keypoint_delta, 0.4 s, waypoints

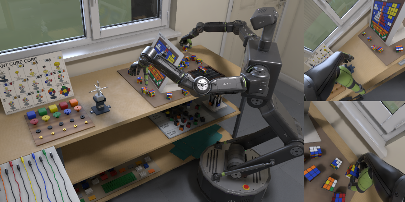R 301 991 2157, 1 100 -1, -78 1 63, 18, tips 17 23 107, 18 68 108, 6 44 67, -10 40 60, -21 39 54. L -35 814 1362, 0 100 1, 48 1 -88, 96, tips 15 12 123, 21 -106 124, 4 -106 125, -13 -107 122, -28 -104 102. Base. Camera 1086, 2 58 82, 100 -3 0

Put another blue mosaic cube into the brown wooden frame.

R520490459493500522507500482t500510497i502489496m500500497r500501497l500500498 L500500500 B500500500
